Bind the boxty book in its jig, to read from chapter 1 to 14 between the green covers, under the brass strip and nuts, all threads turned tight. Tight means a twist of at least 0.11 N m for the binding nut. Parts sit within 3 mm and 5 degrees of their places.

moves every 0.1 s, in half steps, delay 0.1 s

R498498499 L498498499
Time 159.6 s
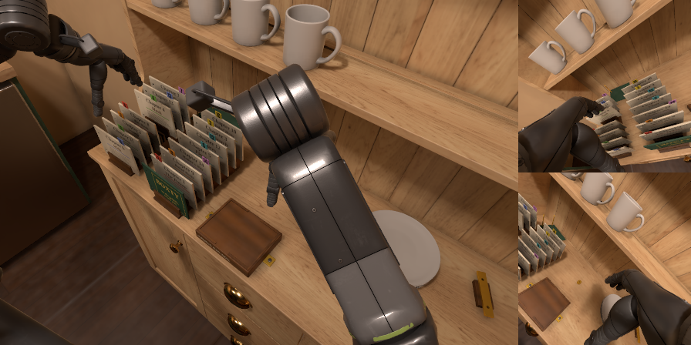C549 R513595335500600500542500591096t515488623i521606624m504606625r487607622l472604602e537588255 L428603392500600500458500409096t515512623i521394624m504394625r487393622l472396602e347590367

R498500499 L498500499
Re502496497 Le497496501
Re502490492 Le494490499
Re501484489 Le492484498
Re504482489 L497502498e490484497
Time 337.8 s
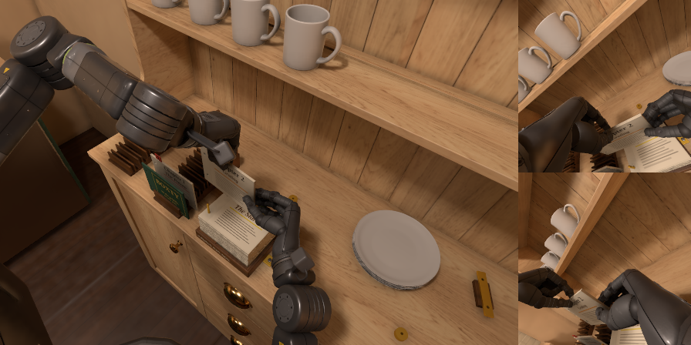C549 R500628346424502565565500576003t515536625i521553626m504554626r487554622l472556609e503666230 L486615358505600508445509417000t516460624i518445626m506455563r490457556l478459551e410576384

R498502499t501508497i500495498m500500499r500494500 L498502499t502493498i500507498
Rt501513495i500492497m500499498r500496499 Lt500501500i500499500
R498500499t502515494m500498499 L498500499
R498500499t501514495i499491497m500497499 L498502499t500502500i500499500
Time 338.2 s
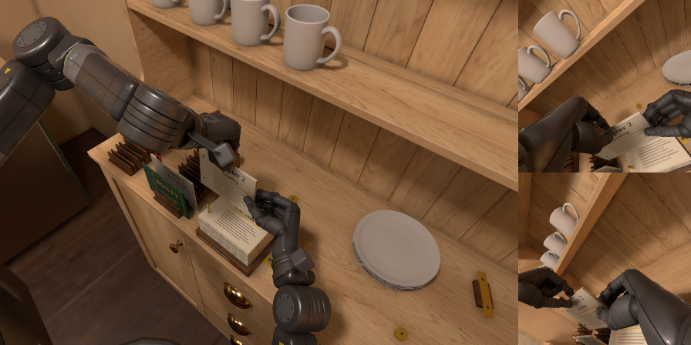C549 R500628346424502565565500576001t516537624i521553626m504553624r487550622l472550609e503667230 L486615358505600508445509417000t516461625i517443626m506455563r490457556l478459551e410577384

R498502499496500502500 L496490500t500502500i500498500
R499500497492500507500i499490496 L496468500t500503500i500497500
R499498497486500513500e504494500 L477460517t500505500i499495500m500499503r500502503l500501503e472480505
R502500497481500517500 L449472538i499497500m500500505r500502506e442490522
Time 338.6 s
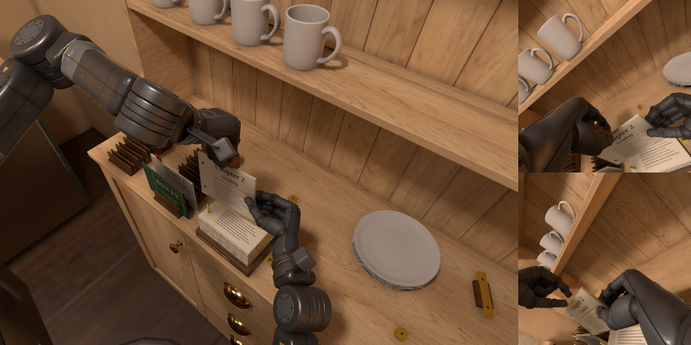C549 R500629346424502565565507576000t516537624i521553626m504552624r487550621l472550609e504666230 L485611359505600508445509417002t516464625i517441626m506455563r490458556l478459552e408575384

R502502497476500523500 L428500554m500501508r500501505l501503504e419512537
R501504498472500525500 L423532555500504500500i499500500m500501505r500500503l501501504e409534543
R502506497466500531500 L426558550500506500500m500499503r500500502l500500503e411548539
R506510494460500537500 L431570544500506500500t499501500m500500502r500500502l500500503e413550531
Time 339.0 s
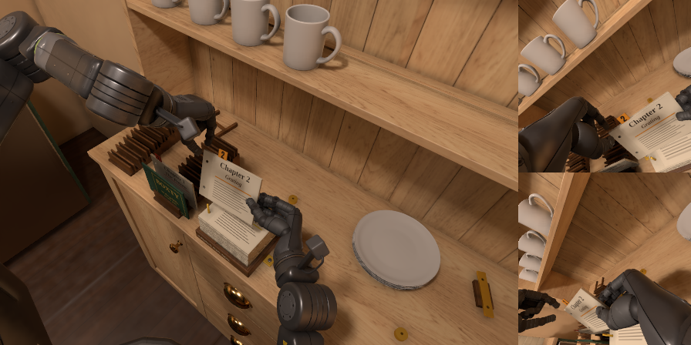C549 R501630345424501565561534571000t516537624i522553626m504552624r487550621l472550609e507662230 L470616370506600508443510419005t516467625i516439626m506456571r490459562l479461557e390580392

R507512492456500542500 L433574538499506502500i499500499m500500502r500500502
R508516491452500544500 L434576536499506502500r500500502
R508516491452500544500 L436572535500506500500m500500502r500500502l501500501
R507520492452500544500 L439568534500506500500r500500502
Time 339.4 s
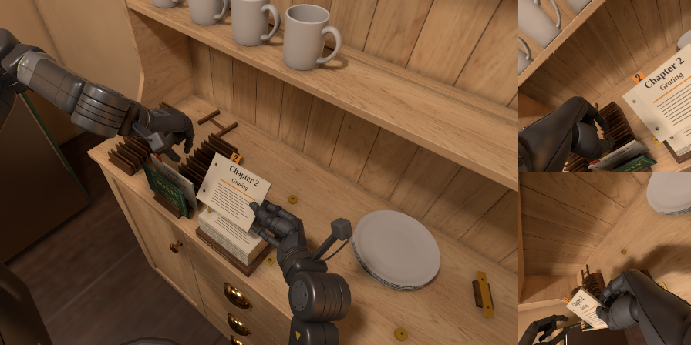C549 R503634344424498565544572553000t516537624i522553626m504552624r487550621l472550609e513656232 L457632378505600507439509421005t515468625i515439625m507456573r490459564l479461559e372591397

R507522492452500544500 L450554527
R507522492456500542500 L467536518500502500500m500501501l500500501
R507520492460500537500 L483518509
R507516492466500531500 L494506503
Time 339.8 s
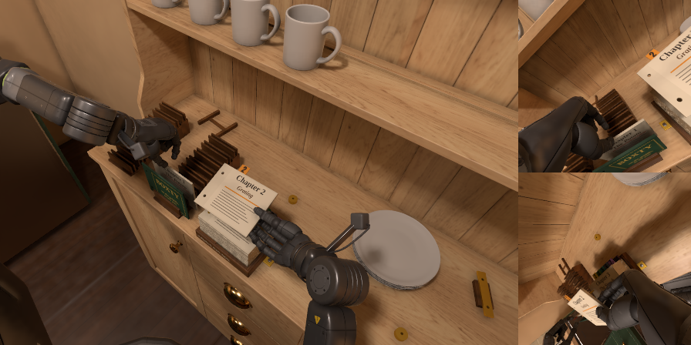C549 R504638343425497566522593529000t516537624i522553626m504552624r487550621l472550609e516652235 L450641382506600507438509422005t515468625i515439625m507456574r490459566l479461560e362597396

R506512494476498523500
R502508497485498514500 L499498497
R499504497491500508500
hold
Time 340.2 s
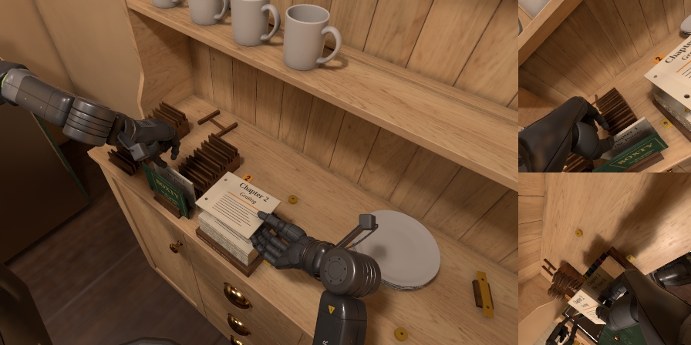C549 R505641342425496566506599513000t516537624i522553626m504552624r487550622l472550609e517650238 L449641383506600507438509422005t515468625i515439625m507457575r490459566l479461560e360597396

hold
hold
hold
hold
R502498497 L502498497
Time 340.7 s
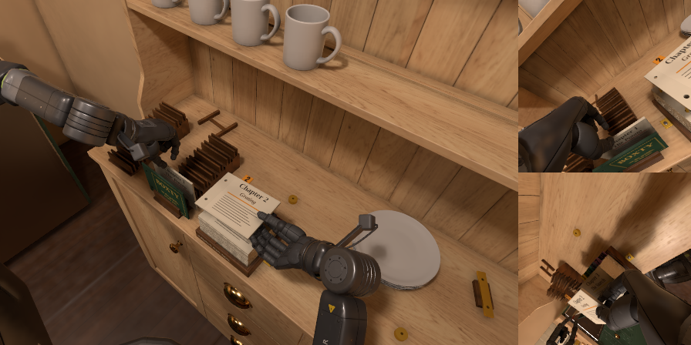C549 R505641342425497566506599512000t516537624i522553626m504552624r487550622l472550609e517650238 L449641383505600507438509422005t515468625i515439625m507457575r490459566l479461560e360597396

hold
hold
Rt500513495r501498499 L499496497
hold
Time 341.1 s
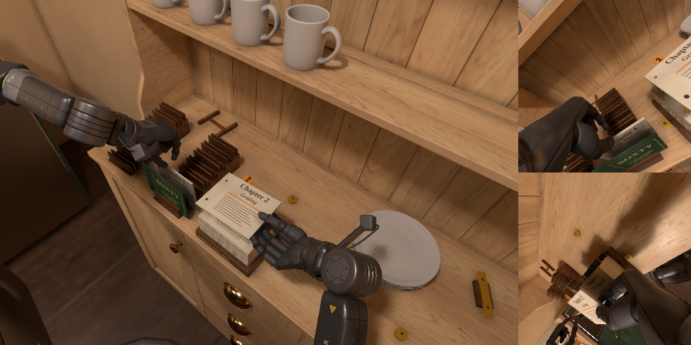C549 R506641342425497567506599512001t516537624i522553626m504552624r487550622l472550609e517650238 L450641382505600507438509422005t515468625i515439625m507457575r490459566l479461560e361597396

L499500497
R499500497497502501500 L499514497
R498502499495502502500 L498528496498502499500e497504498
R498504499493502501500e498500503 L497536498e496508500
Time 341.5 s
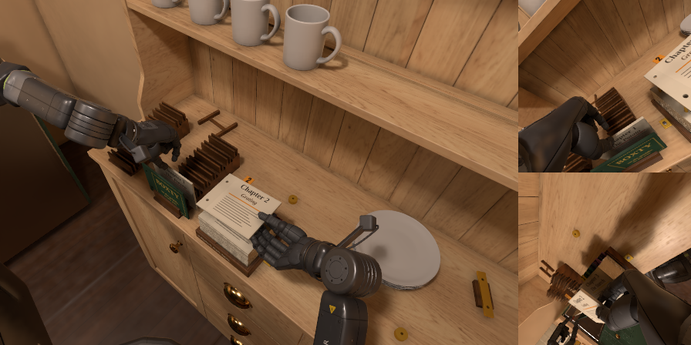C549 R506642342426498567506599510001t515537624i522552626m504552624r488550621l472550609e518649238 L450644382506600507437509423005t515468625i515439625m507457575r490459566l479461560e361598396

R497506498496502500500 L498532499
R497512498497502501500 L498520499
R498512499 L499502497500500500500t500496500i500502500
R499516497 Lt500494500i500504501
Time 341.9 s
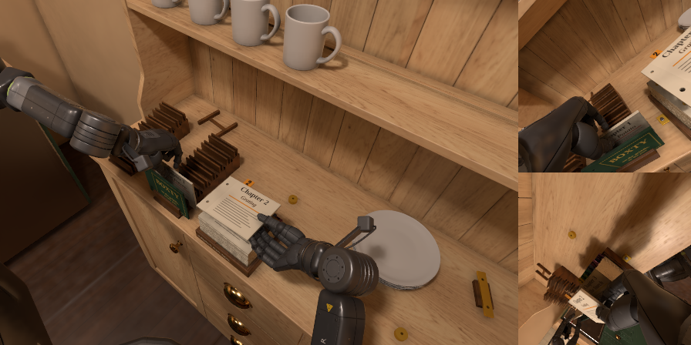C549 R505644342427499568506600507001t515537624i522552626m504552624r488550621l472550609e517650238 L450649382506600506437508423004t515467625i515439625m507457575r490459566l479461560e360600396

R499516497
R499516497 Lt500494500i501505500
R498514499 Lt500495500i501508499
R498508499 Lt500495500
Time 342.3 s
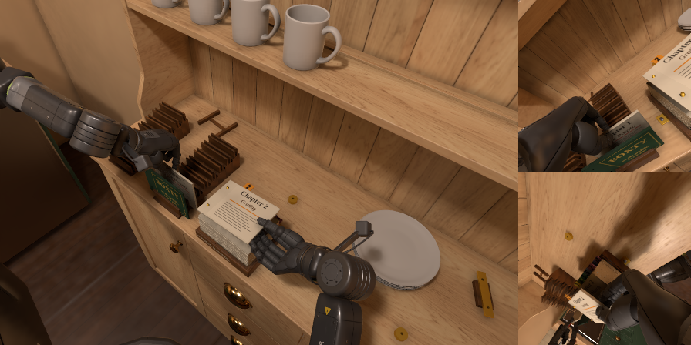C549 R505648342427499568506600507001t515537624i522552626m504552624r488550621l472550609e516652237 L450649382506600506437508423000t515461625i516444626m507457575r490459566l479461560e360599396

Lt501495498i501507498m500500499l500500499
Lt501489495i502511495m500500497r500500497l501500497
Lt502485493i503515493
R498496499498500499500 L498494499i503514494m500500497r500500497
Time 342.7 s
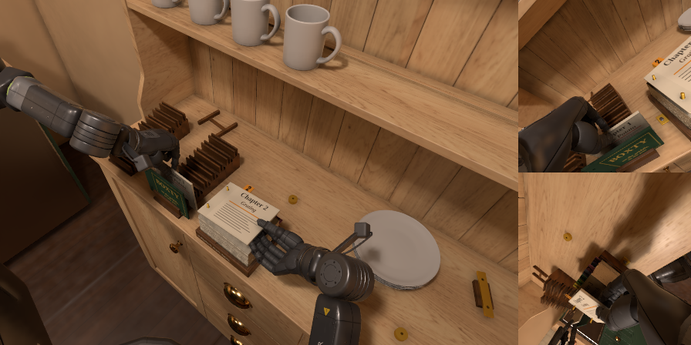C549 R505648342427499568506600507001t515537624i522552626m504552624r488550621l472550609e516652237 L450649382506600506437508423000t515461624i516446625m507457572r490459564l479461558e360600396

R498496499498500496500 L499478497t501484495m500500497r500500497l501500497
R497496498496500495500 L499460497t501485495i502514495m500500497
R497496498494500494500 L499440497m500500497r500500497
R497496498494500494500t500510497i499494498r500499499 L498426499i501515494m500500497r500500497l500500498
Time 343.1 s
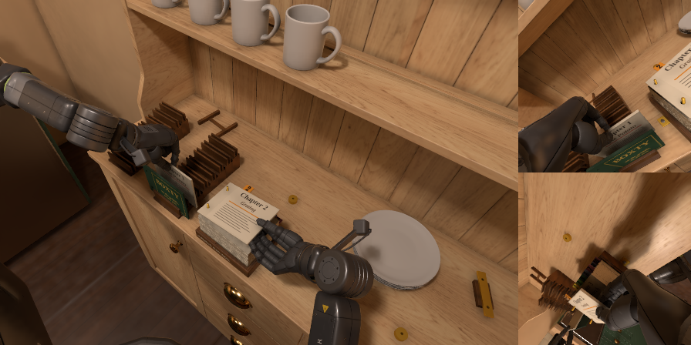C549 R505648343427504568509600504001t516537624i522552626m504552624r488550621l472550609e517650238 L450642382506600506437508423000t516460624i517445626m507457569r490460561l480461555e360597396

Rt500503500i500498500m500499500r500499500 L498410499
R499498497t500499500i500501500m500501500r500501500l500501500 L501400498m500500497r500499497l500499498
Rt500499500i500501500m500502500r500502500l500502500 L503398495e513452494
R501498494t500498499i500502499m500503500r500503500l500503500 L510404490t503486495m500500497l500499499
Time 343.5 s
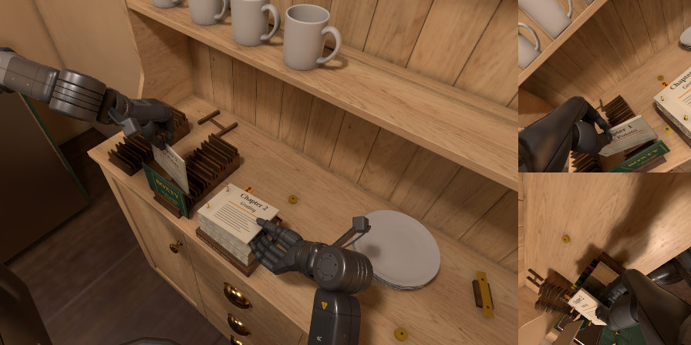C549 R505648342427506568510599503003t516535624i522554626m504553624r488551621l472550609e517650238 L450625382506600506437509423000t514460624i516446626m507456566r490459558l479460553e361592396

R510502487t500498500i500502500m500503500r500503500l500503500 L536432472502496501500
R521502480501500498500t500498500 L568468453502494501500m500499498r499499499l500499499
R528500475505498496500t500495500i500510499m500508500r500509500l500507500 L585488443502492501500
R528492475509498492500t500496500i500511499m500507501l500509500 L588496442500492500500e616466483
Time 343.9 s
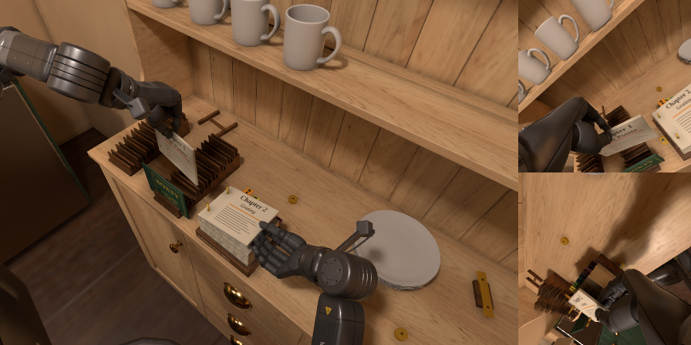C549 R508649339427506568512599504010t516532624i522558626m504557624r488555621l472555609e518649235 L462614374505600507440509421000t514460624i516446626m507456563r490458557l478459551e379581394

R513484485518498485500t500498500i499508499m500506501r500509500l500508500 L585500443501492498500e611472475
R500476496529498477500i499502500m500503501l500508500 L581498442501492498500e607478469
R492474502538496469500 L574500446501492498500e601484463
R492470507545496466500i500498500 L568498453501494498500e586486461
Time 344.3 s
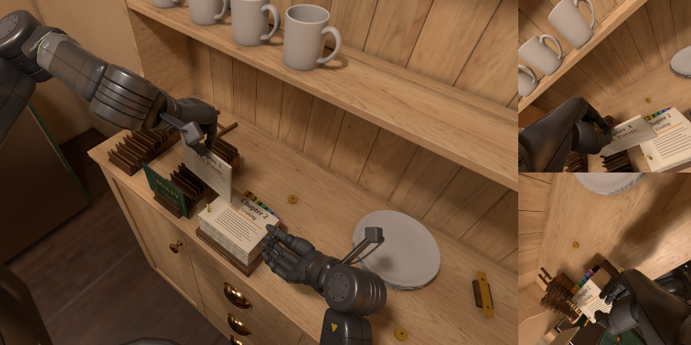C549 R510645338426504567526594523019t516530624i521565625m504563625r488564621l472565609e517651230 L479614363505600508445509417000t514460624i516446626m507455563r490458556l478459551e401576388

R491468508548496463500 L549498466501496498500e561490470
R492466507549496461500 L531496478
R489466507550496460500 L512498491500498500500
R488466509550496460500
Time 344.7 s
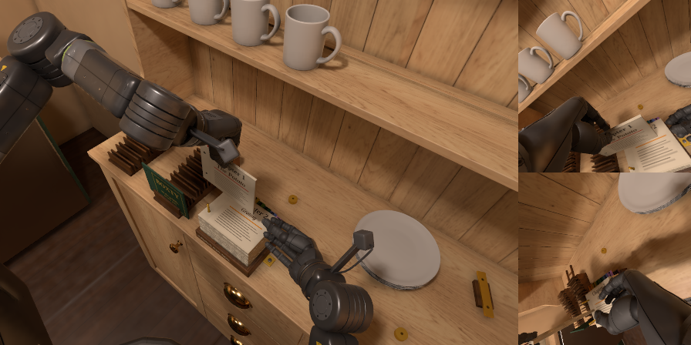C549 R509638339425502566548569553018t516530624i521564625m504564625r488564621l472566609e512656226 L487614357504600508447509416000t514460624i516446626m507455563r490458556l478459551e411574383

R490466510550496460500
R491466508549496461500
R492468507547496462500e469536510 Lt504486495r500499499l500499500
R492470507545496466500
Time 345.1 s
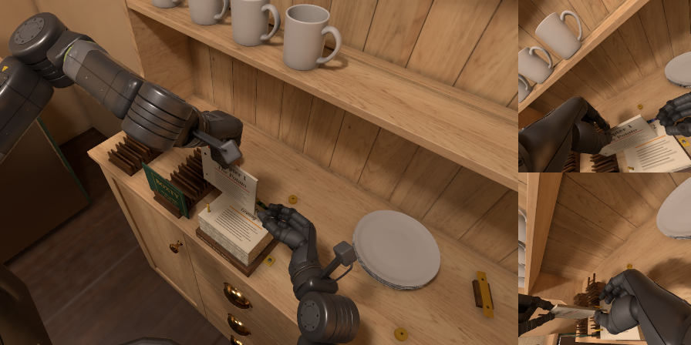C549 R508632341423501564560536571018t516530624i521564625m504564625r488564621l472566609e509660226 L487614358504600508447509416000t514460624i516446626m507455563r490458556l478459551e411574383

R493478508535498474500
R495482504525498480500
R495486502521498484500
R495488502516500488500
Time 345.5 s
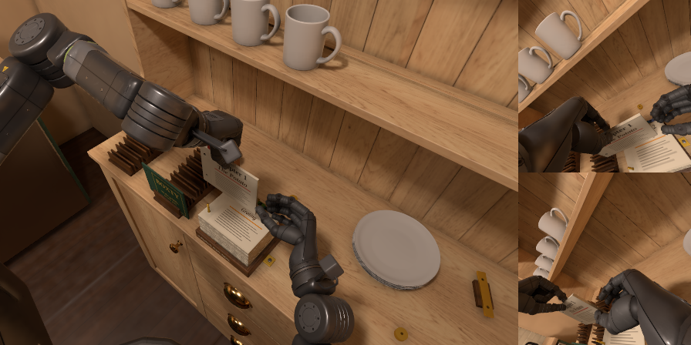C549 R507628342422500563562505578018t516530624i521564625m504564625r488564621l472566609e503666229 L487614358504600508447509416000t515460624i516446626m507455563r490457556l478458551e411574383

R496492502508500493500
R497496501
hold
hold
hold
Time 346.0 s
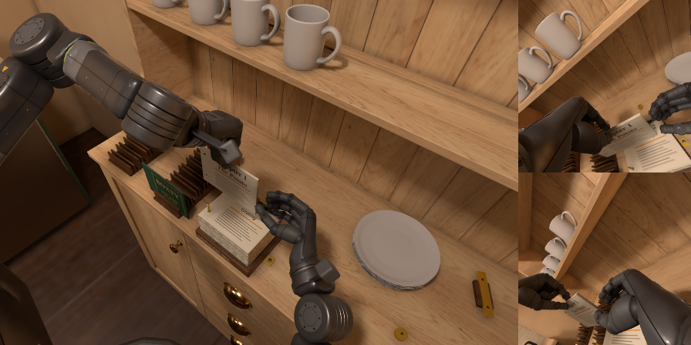C549 R507627342422500563563500578018t516530624i521564625m504564625r488564621l472566609e502667230 L487614358504600508447509416000t515460624i516446626m507455563r490457556l478458551e411574383

hold
R496498500 L496498500
L495498502
R496498500
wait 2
R495498502
R485498510499500502500
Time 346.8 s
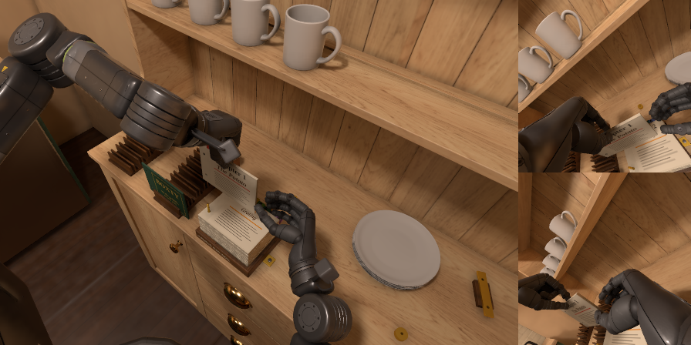C549 R506627342422500563563500578018t516530624i521564625m504564625r488564621l472566609e502667230 L487614358504600508447509416000t515460624i516446626m507455563r490457556l478458551e410575383

R476500518498498503500
R471500523
R471500523498500503500t499502500i500499500m500497500r500498500l500497500
R479500513499500502500t499504500i500497500m500495500r500495500l500495500
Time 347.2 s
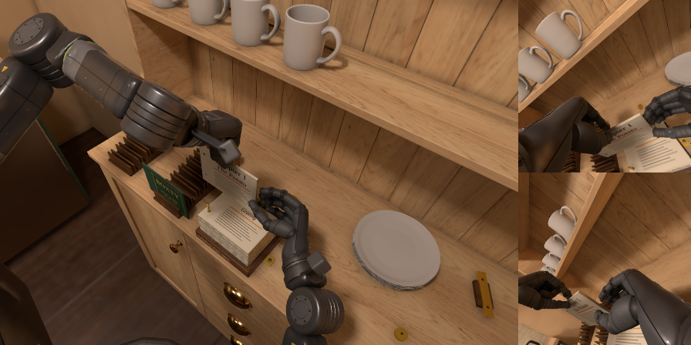C549 R502628346421499562562502579018t516530624i521564625m504564625r488564621l472566609e501668233 L487614358504600508447509416000t515460624i516446626m507455563r490457556l478458551e410575383

R491500504m500495500 L498500499
R497502498t500504500i500496500m500495500r500495500l500495500
R499502497t500504500i500496500m500495500r500495500l500495500 L498502499
R498502499t500504500m500495500r500495500l500495500
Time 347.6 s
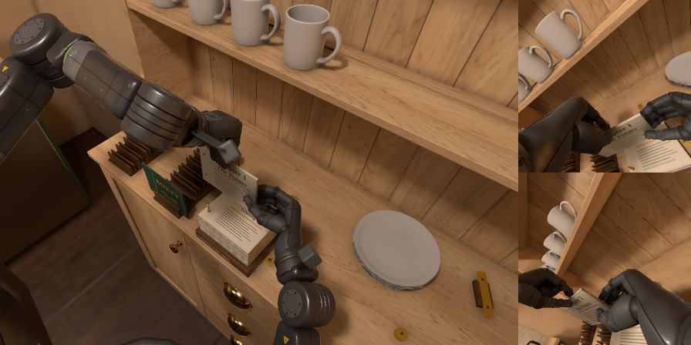C549 R500628347421499562562503579009t515535624i521560625m504558625r487559621l472560609e501668233 L487614358504600508447509416000t515460624i516446626m507455563r490457556l478458551e411575383

Rt500504500i500496500m500495500r500495500l501495500 L496502500
R498502499t500504500i500496500m500497500r500495500l501495500 L497502498
R498502499t500499500i500496500m500500499 L498502499t503489496i502511496
R498502499i500496500r500499500l500498500 L498502499t501496499i501504499
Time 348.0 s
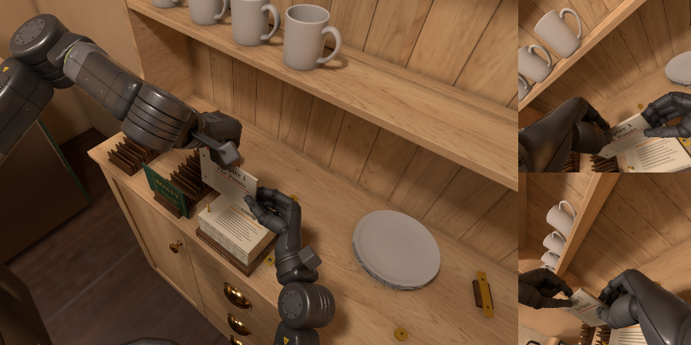C549 R500629347421499562562503579003t515537625i521555625m504554626r487553622l473554609e501668233 L487615358504600508447509416000t515460624i516446626m507455563r490457556l478458551e411575383

Ri500495500 L498502499t500501500i500499500
R497502498t501508498i500499499m500497499r500499499l500498500 L498502499t500501500
Rt501514496i500497498m500496499r500498499 L498498499t500502500i499498500
R498500499495500504500t502518494i499496497m501495499 L496480500t500502500
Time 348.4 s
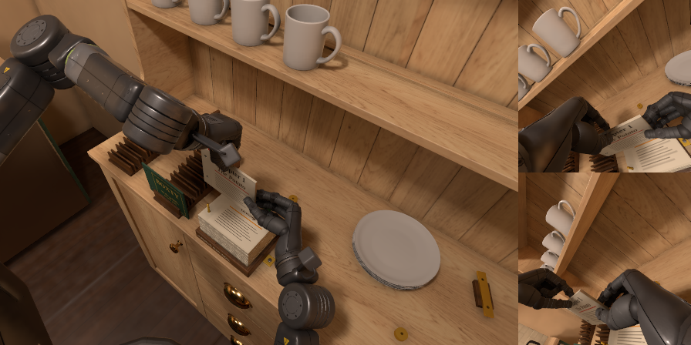C549 R500630347421499562562503579002t515536625i521553625m504553625r487552622l473552609e500669233 L487616358504600508447509416000t514462625i516444626m507455563r490457556l478458551e411576384

R501500498488500509500i499493497 L488462505t500506500i499495500m500500502r500501501l500501501
R500500496483502513500t501514495i499491496 L463462525m500502504r500501502l500500503
R500500496478502518500t501513496m500495498 L435480546m500501507r500502506l500501504e425496531
R499500497474502522500 L417516549500504500500t501501500m500500504r500501504l501502506
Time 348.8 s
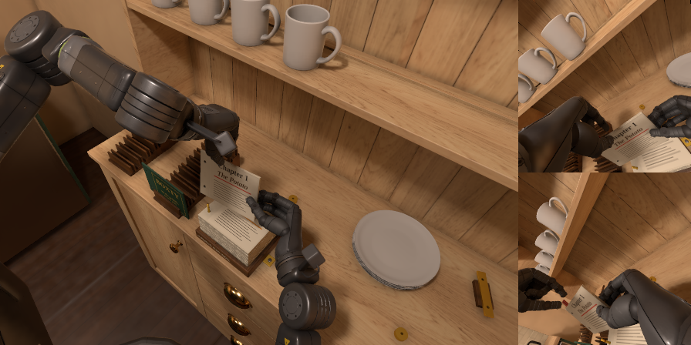C549 R501631346422498563562515577000t515539624i521555625m504553625r487551621l473551609e503666232 L483610361504600508447509416004t514467625i515440626m507456566r490458557l478459553e403574386

R502502497467502525500 L415546541500506500500m500500503r500503504
R503506495462502531500 L420568533500508500500m500500502r500502503l501500502
R505508491457502535500 L423574526500508500500r500501503l500500502
R506510490453502538500 L425576522500508500500m499500502
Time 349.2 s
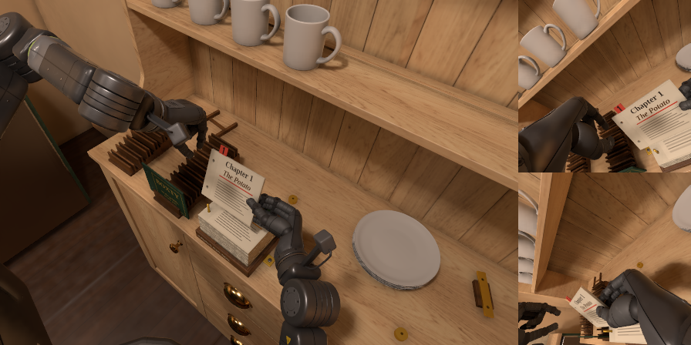C549 R502632346423498564557545569000t515538624i520555625m504553625r487551621l473551609e509661231 L466621370505600508443510418005t515468625i515438626m507457570r490461563l478460558e384583394

R506512490450502540500 L425576522500506500500m499500502
R508514491449502542500 L427574523500506500500m500500502r500499501
R505514491451502541500e521472523 L433566522500506500500m500500502r500499501l501501501e409542499
R508514491452502540500t500514495i500493498e517476526 L448550514500506500500m500500502r500499501e425528494
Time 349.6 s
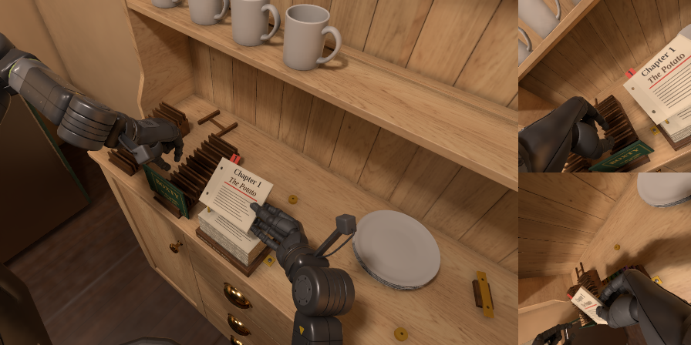C549 R503635344425499566539580545000t515538625i520554625m504553625r487551621l473551609e514654234 L451637375506600508439510421005t515468625i515438626m506457572r490460565l478460559e365594396

R505516491454502536500 L466530508
R505514491461502533500 L485514503499502502500r500500501
R505510491469500526500
R504508493478500518500 L501498498500500500500
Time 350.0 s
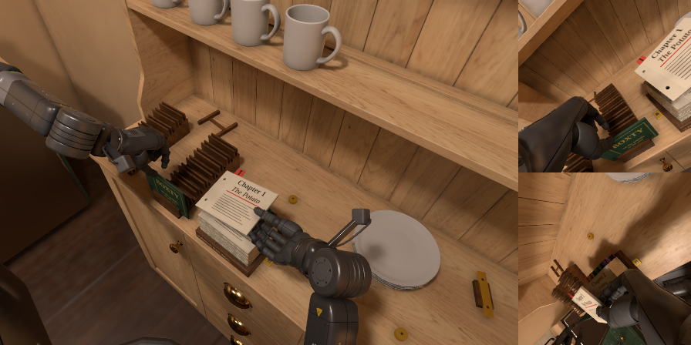C549 R504639343426500567516597517000t515538625i521555625m504553625r487551621l473551609e517650239 L444643377506600507437509423005t515468625i515438626m506457574r490460566l479461560e358596396

R502504497487500511500
R501500498494500506500
hold
R498498499500500500500
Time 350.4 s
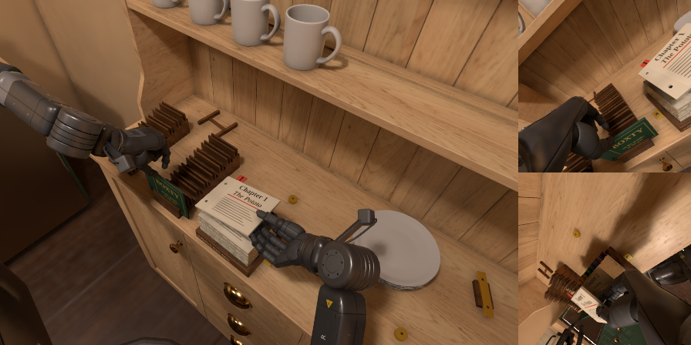C549 R505640342426501567509599508001t515538625i521555625m504553625r487551621l473551609e518649240 L445643377506600507437509423005t515468625i515438626m506457574r490460566l479461560e358596396

hold
hold
R499498497
R500498496
